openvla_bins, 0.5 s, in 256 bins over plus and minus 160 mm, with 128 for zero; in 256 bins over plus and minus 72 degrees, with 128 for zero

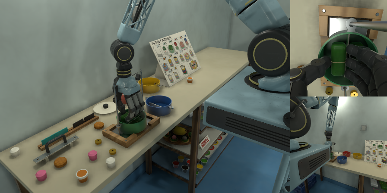R -76 70 1010, 5 89 45, 78 25 -57, 29, tips 0 -27 176, 30 24 179, 0 25 178, -30 25 178. Base. Camera 592, -4 -89 -45

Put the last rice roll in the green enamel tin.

128 128 128 128 128 128 51 128 123 129 128 132 129 128 130 128 128 131 129 128 128 128
